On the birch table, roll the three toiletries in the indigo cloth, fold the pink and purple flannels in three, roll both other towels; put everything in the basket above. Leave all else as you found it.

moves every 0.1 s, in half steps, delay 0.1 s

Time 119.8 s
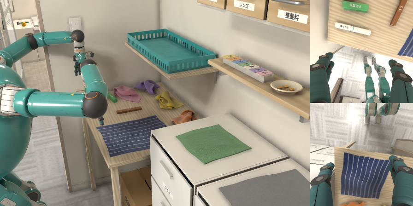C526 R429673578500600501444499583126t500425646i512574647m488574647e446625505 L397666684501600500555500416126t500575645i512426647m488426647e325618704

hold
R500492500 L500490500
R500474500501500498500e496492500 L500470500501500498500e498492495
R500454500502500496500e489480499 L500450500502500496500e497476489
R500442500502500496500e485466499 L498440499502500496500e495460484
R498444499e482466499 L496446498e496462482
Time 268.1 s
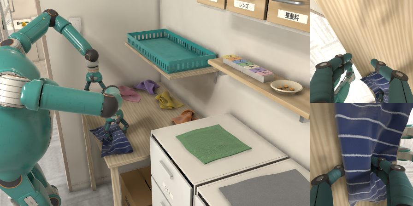C526 R449713600500600500407500462046t500462646i512526647m488525647e453636527 L417687662500600500599500487044t500531646i512470647m488470647e363583688

Rt500513498i500492498m500491498
Rm500490498
hold
hold
Ri500491498m500490497
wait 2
R500496500
R502490501
R503484502
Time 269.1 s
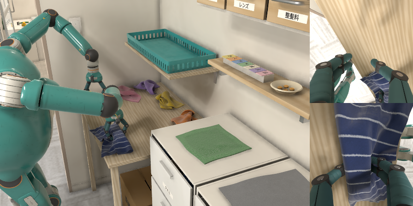C526 R449712600500600500407500462045t500463646i512525646m488525647e453636527 L417687662500600500599500487044t500531646i512470647m488470647e363583688

R503480502
R503476502
R506474501
R511474504e506478501
R518472508
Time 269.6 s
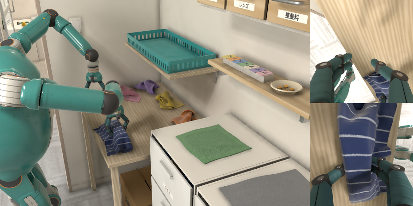C526 R450706600501600500407501462045t500463646i512525646m488525647e454632527 L417687662500600500599500487044t500531646i512470647m488470647e363583688

R530466512
R536462513
R541460516
R542462519
R539466517
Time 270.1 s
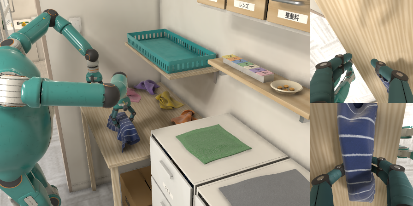C526 R460696604500600500408500462045t500463646i512525646m488525647e454626530 L417687662500600500599500487044t500531646i512470647m488470647e363583688

R535470515
R528478511
R517486507
R508492502
R503496502
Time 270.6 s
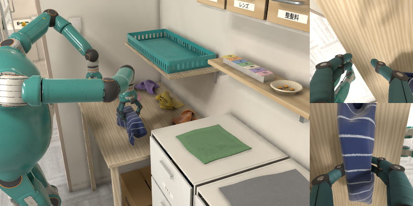C526 R467690607500600500408500462045t500463646i512525646m488525647e454623534 L417687663500600500599500487044t500531646i512470647m488470647e363583688

hold
hold
hold
hold
hold
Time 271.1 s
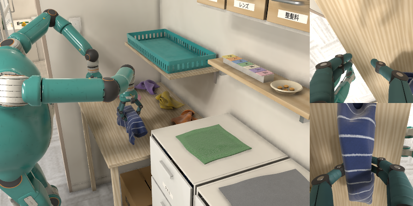C526 R467690607501600500408501462045t500463646i512525646m488525647e454623534 L417687662500600500599500487044t500531646i512470647m488470647e363583688

hold
hold
hold
hold
hold
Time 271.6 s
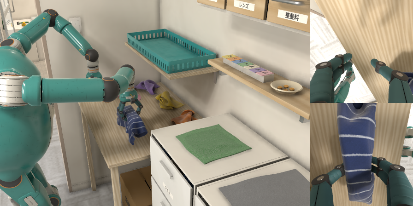C526 R467690607501600500408501462045t500463646i512525646m488525647e454623534 L417687663500600500599500487044t500531646i512470647m488470647e363583688

hold
R500506500
R500512500
R502522501
R502528501
R502530501
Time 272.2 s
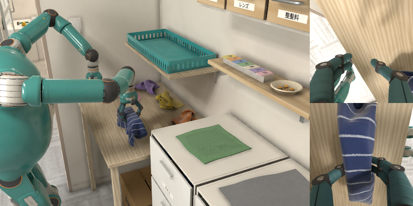C526 R467694607501600500408501462045t500463646i512525646m488525647e453625534 L417687663500600500599500487044t500531646i512470647m488470647e363583688

R500528500
R495524497
R487520495
R480518491
R475518488
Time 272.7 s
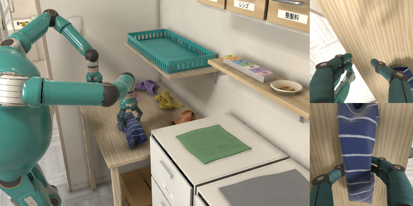C526 R465701607501600500407501462045t500463646i512525646m488525647e453629533 L417687663500600500599500487044t500531646i512470647m488470647e363583688

R472516489
R472516489e502504488
R474514490e504502489
R477512492
R480512491
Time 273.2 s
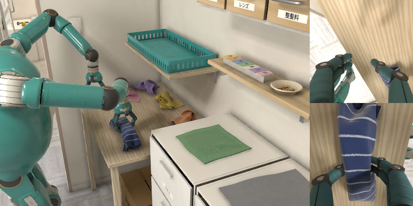C526 R458706604501600500408501462045t500463646i512525646m488525647e453631530 L417687662500600500599500487044t500531646i512470647m488470647e363583688

R482510492
R482512492
R480512491
R480510491
R481508494
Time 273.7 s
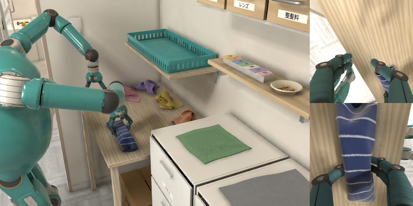C526 R453709601501600500407501462045t500463646i512525646m488525647e453633528 L417687663500600500599500487044t500531646i512470647m488470647e363583688

R479506493
R477508492
R476508489
R478508490
R482506492
